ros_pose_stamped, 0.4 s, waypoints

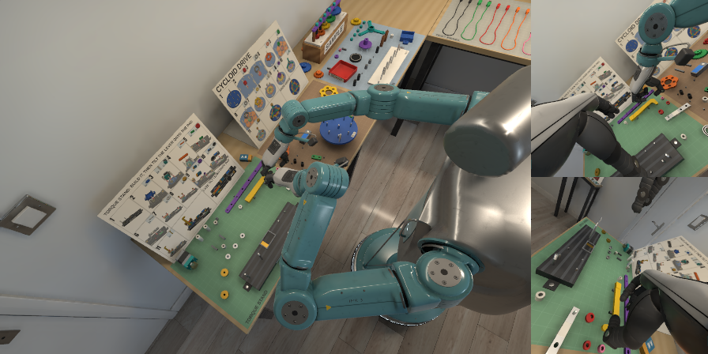R 607 107 93, 0 0 -100, 35 94 -1, 17, tips 17 24 106, 17 70 107, 6 44 74. L 483 204 226, 0 0 -100, -100 0 0, 96, tips 15 12 123, 21 -106 124, 4 -106 125. Base. Camera 286 461 916, 36 -33 -87, -82 -55 -13
right_pose: {position: {x: 0.6072, y: 0.1070, z: 0.0928}, orientation: {x: -0.179, y: -0.984, z: 0.003, w: 0.001}}
right_gripper: {position: 0.0175}
right_thumb: {thumb_x: 0.0173, thumb_y: 0.0241, thumb_z: 0.1063}
right_index: {index_x: 0.0172, index_y: 0.0696, index_z: 0.1074}
right_middle: {middle_x: 0.0062, middle_y: 0.0437, middle_z: 0.0741}
left_pose: {position: {x: 0.4834, y: 0.2036, z: 0.2257}, orientation: {x: 0.708, y: -0.707, z: 0.001, w: 0.000}}
left_gripper: {position: 0.0960}
left_thumb: {thumb_x: 0.0152, thumb_y: 0.0120, thumb_z: 0.1231}
left_index: {index_x: 0.0212, index_y: -0.1057, index_z: 0.1242}
left_middle: {middle_x: 0.0041, middle_y: -0.1062, middle_z: 0.1253}
base: {forward: 0.0000, left: 0.0000, turn_left: 0.000}

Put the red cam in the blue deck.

right_pose: {position: {x: 0.6076, y: 0.1081, z: 0.0360}, orientation: {x: -0.175, y: -0.985, z: 0.001, w: 0.000}}
right_index: {index_x: 0.0173, index_y: 0.0691, index_z: 0.1072}
right_middle: {middle_x: 0.0059, middle_y: 0.0437, middle_z: 0.0747}
left_pose: {position: {x: 0.4831, y: 0.2034, z: 0.2260}, orientation: {x: 0.708, y: -0.707, z: 0.002, w: 0.000}}
base: {forward: -0.0001, left: -0.0003, turn_left: 0.000}
